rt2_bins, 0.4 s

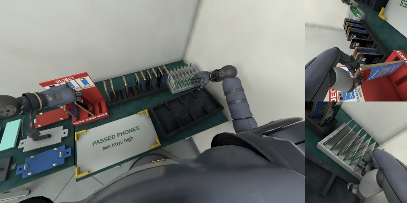R 483 -434 99, 0 0 -100, 99 16 0, 18, tips 15 24 124, 15 70 125, 6 43 75, -10 40 67, -21 39 60. L 500 238 228, 60 0 -80, -6 100 -5, 6, tips 15 -36 124, 24 -57 125, 7 -56 125, -10 -43 56, -22 -42 51. Base. Camera 115 -20 674, 50 -15 -85, -29 -96 0

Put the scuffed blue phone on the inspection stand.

0 128 128 128 128 128 128 207 128 128 128 128 128 128 128 128 128 128 128 128 128 128 128 138 142 127 128 127 128 255 128 128 128 128 128 128 128 128 128 128 128 128 128 128 128 128 128 128
